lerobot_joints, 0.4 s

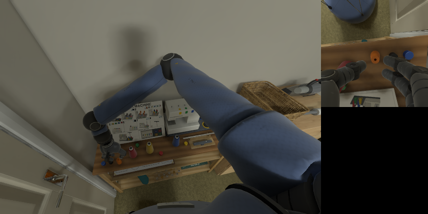R joints 86 -1 -113 107 -69 -11 119, 509 190 99, 0 0 -100, 20 98 0, 33, tips 0 -29 177, 15 28 178, -15 27 178. Torso joints 823. Base. Camera 137 -19 880, 68 -15 -71, -22 -98 0
{"j1.pos": 86.1, "j2.pos": -1.4, "j3.pos": -113.2, "j4.pos": 107.0, "j5.pos": -68.9, "j6.pos": -10.6, "j7.pos": 118.7, "grip.pos": 22, "thumb_x.pos": 0.0, "thumb_y.pos": -28.6, "thumb_z.pos": 176.8, "index_x.pos": 15.2, "index_y.pos": 27.5, "index_z.pos": 177.9, "middle_x.pos": -15.2, "middle_y.pos": 27.2, "middle_z.pos": 178.0, "t1.pos": 822.7, "forward.pos": 0.0, "left.pos": 0.0, "turn_left.pos": 0.0}

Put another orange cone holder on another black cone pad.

{"j1.pos": 83.1, "j2.pos": -2.0, "j3.pos": -116.2, "j4.pos": 103.8, "j5.pos": -66.1, "j6.pos": -13.0, "j7.pos": 116.1, "grip.pos": 22, "thumb_x.pos": 0.0, "thumb_y.pos": -29.0, "thumb_z.pos": 176.7, "index_x.pos": 15.2, "index_y.pos": 28.0, "index_z.pos": 177.9, "middle_x.pos": -15.2, "middle_y.pos": 28.0, "middle_z.pos": 178.0, "t1.pos": 823.1, "forward.pos": 0.1, "left.pos": 0.0, "turn_left.pos": 0.0}
